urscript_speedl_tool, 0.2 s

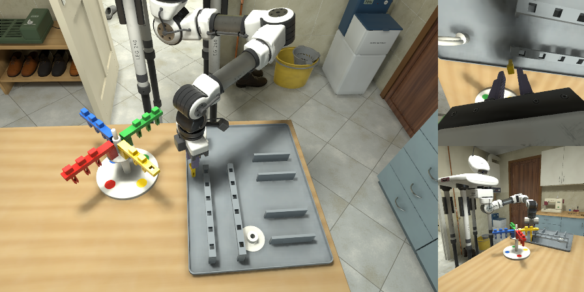R -41 667 485, 0 100 -1, 45 -1 -89, 26. Base. Camera 761, 4 78 63, 100 -5 0

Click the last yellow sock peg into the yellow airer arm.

speedl(in_tool([0.000, -0.001, 0.058, 0.00, 0.00, 0.15]), a=5)
rq_move(195)
set_base([0.000, 0.000, 0.00])
